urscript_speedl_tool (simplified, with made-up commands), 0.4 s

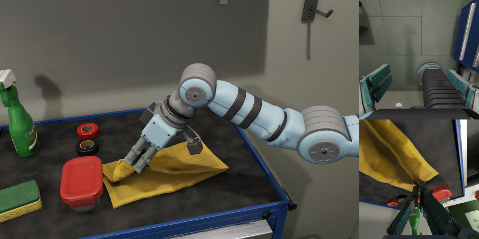R -99 452 531, -55 83 11, -35 -10 -93, 2. L 124 545 -107, 0 100 0, -21 0 98, 120. Camera 1496, -1 55 84, 100 2 0

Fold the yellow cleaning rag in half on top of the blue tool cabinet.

right: speedl(in_tool([0.037, 0.069, 0.042, 0.16, -0.07, -1.02]), a=5)
right: rq_move(254)
left: speedl(in_tool([0.000, 0.000, 0.000, 0.00, 0.00, 0.00]), a=5)
left: rq_move(0)
